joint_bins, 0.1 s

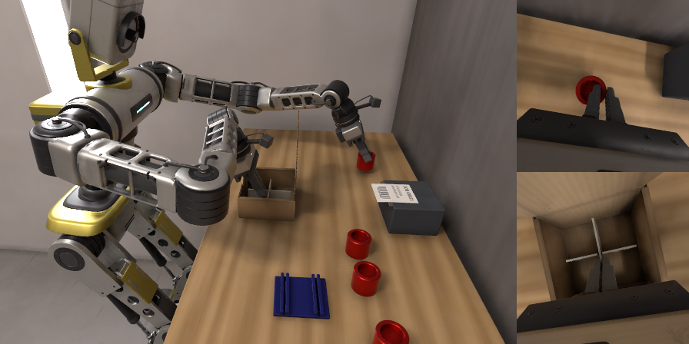R joints 83 18 -89 118 -122 96 98, 398 -10 34, 43 0 -90, 0 -100 0, 2. L joints 73 17 -55 57 -135 77 28, 687 159 62, 52 -3 -86, -5 -100 0, 11. Torso joints 348. Base. Camera 488 -748 533, -11 85 -51, 99 12 -2

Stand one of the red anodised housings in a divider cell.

128 129 128 128 128 127 128 37 127 133 129 138 129 132 131 17 128 128 128 128
